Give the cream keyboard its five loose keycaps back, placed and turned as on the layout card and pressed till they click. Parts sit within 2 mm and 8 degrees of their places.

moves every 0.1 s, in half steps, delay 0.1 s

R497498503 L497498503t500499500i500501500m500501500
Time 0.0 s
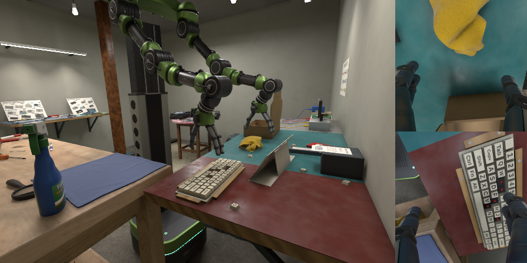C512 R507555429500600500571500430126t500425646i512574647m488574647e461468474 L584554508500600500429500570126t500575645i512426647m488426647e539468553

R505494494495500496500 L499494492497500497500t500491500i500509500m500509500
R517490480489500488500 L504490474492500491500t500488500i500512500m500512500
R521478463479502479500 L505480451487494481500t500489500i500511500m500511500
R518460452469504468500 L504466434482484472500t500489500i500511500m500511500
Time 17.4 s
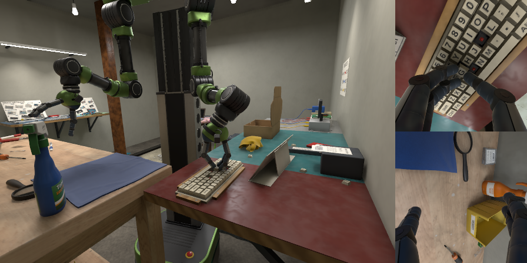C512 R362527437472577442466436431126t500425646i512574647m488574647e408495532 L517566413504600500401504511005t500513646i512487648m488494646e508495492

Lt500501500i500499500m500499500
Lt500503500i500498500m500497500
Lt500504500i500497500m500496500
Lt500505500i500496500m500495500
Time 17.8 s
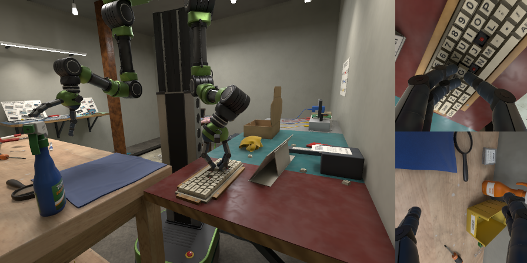C512 R362527437472577443466436431126t500425646i512574647m488574647e408495532 L517566413504600500401504511007t500513646i512486648m488493646e508495492

hold
Lt500504500m500498500
Lt500505500i500497499m500494500
L500494503t500505500i500498499
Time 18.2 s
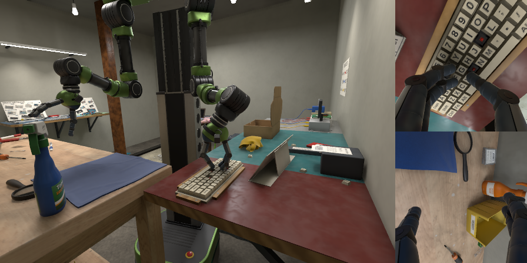C512 R362527437472577442466436431126t500425646i512574647m488574647e408495532 L517566413504600500401504511015t500517645i512483648m488488646e508495492

L500490503t500505500i500499499
L500488500t500499500m500497501
Li500501500
Lt500497500
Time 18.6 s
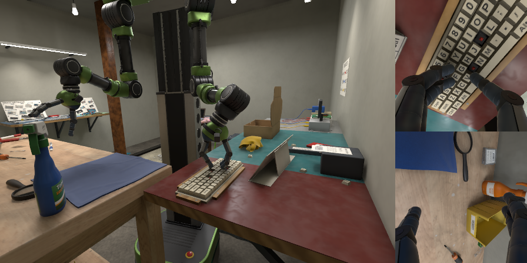C512 R362527437472577443466436431126t500425646i512574647m488574647e408495532 L517565413504600500401504511023t500522645i512481647m488483646e508495493

hold
hold
L507496499497502490500
L513492494495504478500
L518492490494506471500
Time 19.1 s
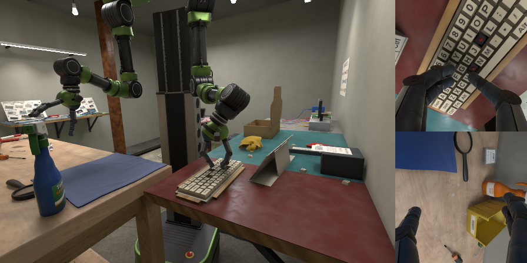C512 R362527437472577443466436431126t500425646i512574647m488574647e408495532 L517564412505600500401505512020t500519645i512482647m488482647e508495493

L518496490496506470500
L513504494496504480500
L506512498498502488500
L501520502
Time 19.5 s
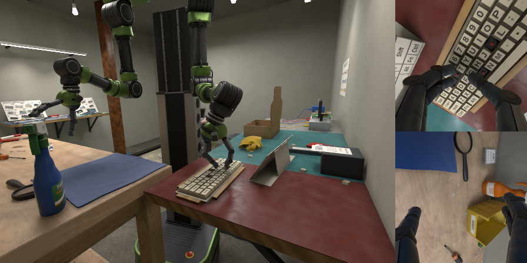C512 R362527437472577443466436431126t500425646i512574647m488574647e408495532 L520564410521598496403521514020t500519645i512482647m488482647e508495494

L500522503
hold
L504516502
L504514502t500504503
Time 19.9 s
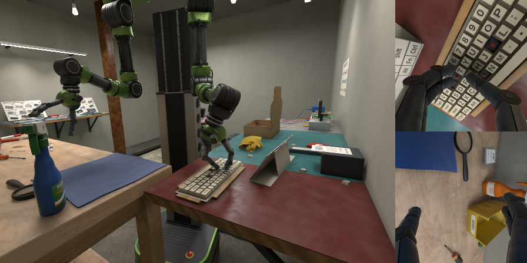C512 R362527438472577442466436431126t500425646i512574647m488574647e408495532 L520566411522597496404523515017t500516644i512482647m488482647e508495494

Lt500505503
Lt500506504
L506512501t500507504
L506502501t500508504
L506488501t500510504i500499500m500499500
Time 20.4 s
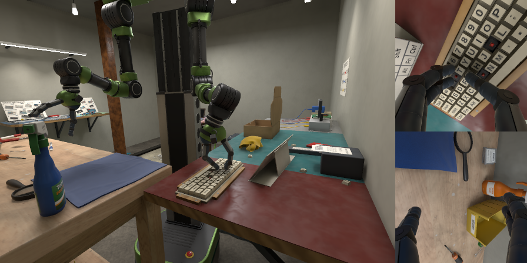C512 R362527438472577442466436431126t500425646i512574647m488574647e408495532 L520565411522597496404522515016t500515644i512482647m488482647e508495494

L513468497499494496500t500510503
L521448493495486491500t500509502
L543428486490470482500t500501499
L564418481484452474500t500496498
